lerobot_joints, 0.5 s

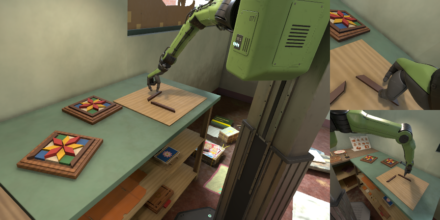R joints -64 81 67 5 119, 199 -673 58, -9 12 -99, 75 -65 -15, 14, tips 15 26 125, 16 67 126, 7 44 74, -10 40 66. Torso joints 826. Base. Camera 504 525 572, -27 -84 -47, -96 26 9
{"j1.pos": -64.1, "j2.pos": 81.4, "j3.pos": 67.4, "j4.pos": 5.4, "j5.pos": 119.1, "grip.pos": 15, "thumb_x.pos": 15.2, "thumb_y.pos": 26.1, "thumb_z.pos": 124.9, "index_x.pos": 15.7, "index_y.pos": 66.8, "index_z.pos": 125.6, "middle_x.pos": 6.5, "middle_y.pos": 43.5, "middle_z.pos": 74.1, "ring_x.pos": -9.8, "ring_y.pos": 40.0, "ring_z.pos": 66.0, "t1.pos": 825.7, "forward.pos": 0.0, "left.pos": 0.0, "turn_left.pos": 0.0}

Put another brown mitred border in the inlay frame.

{"j1.pos": -52.4, "j2.pos": 69.6, "j3.pos": 68.5, "j4.pos": -3.9, "j5.pos": 104.3, "grip.pos": 16, "thumb_x.pos": 15.4, "thumb_y.pos": 25.9, "thumb_z.pos": 125.0, "index_x.pos": 14.7, "index_y.pos": 67.6, "index_z.pos": 125.6, "middle_x.pos": 6.4, "middle_y.pos": 43.4, "middle_z.pos": 73.7, "ring_x.pos": -9.8, "ring_y.pos": 40.0, "ring_z.pos": 66.1, "t1.pos": 825.3, "forward.pos": 0.0, "left.pos": 0.0, "turn_left.pos": 0.0}
